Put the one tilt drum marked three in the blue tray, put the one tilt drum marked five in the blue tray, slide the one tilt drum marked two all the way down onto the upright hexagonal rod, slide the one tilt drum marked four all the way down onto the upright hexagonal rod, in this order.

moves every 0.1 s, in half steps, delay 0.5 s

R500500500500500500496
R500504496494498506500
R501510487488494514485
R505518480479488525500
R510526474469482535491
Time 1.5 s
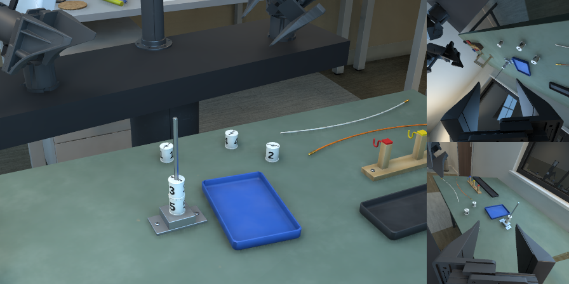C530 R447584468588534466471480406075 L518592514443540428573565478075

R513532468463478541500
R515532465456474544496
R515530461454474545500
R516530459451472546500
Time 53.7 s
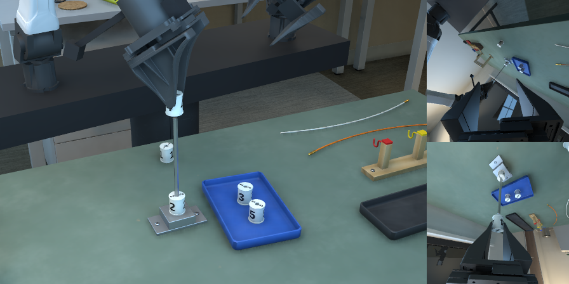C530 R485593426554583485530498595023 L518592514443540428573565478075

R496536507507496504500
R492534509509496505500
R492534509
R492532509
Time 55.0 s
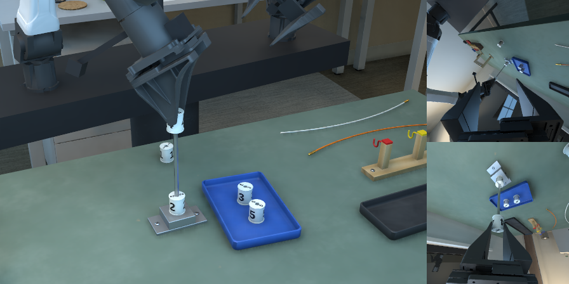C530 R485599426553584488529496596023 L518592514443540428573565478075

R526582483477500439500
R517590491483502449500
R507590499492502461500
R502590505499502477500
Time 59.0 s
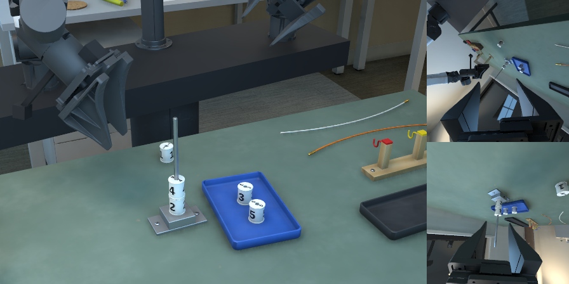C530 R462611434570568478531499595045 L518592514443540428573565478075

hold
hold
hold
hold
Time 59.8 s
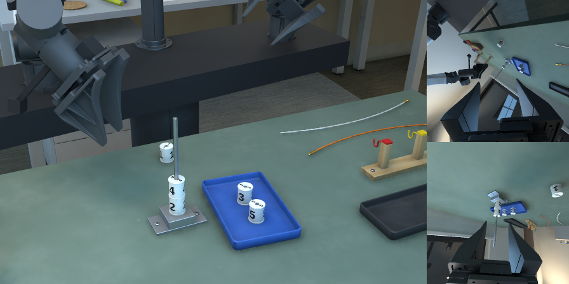C530 R461611435569569479530499595045 L518592514443540428573565478075

hold
hold
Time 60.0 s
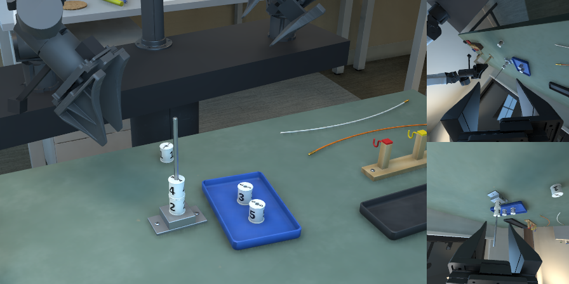C530 R461611435569569479530499595045 L518592514443540428573565478075

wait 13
R494482487
done
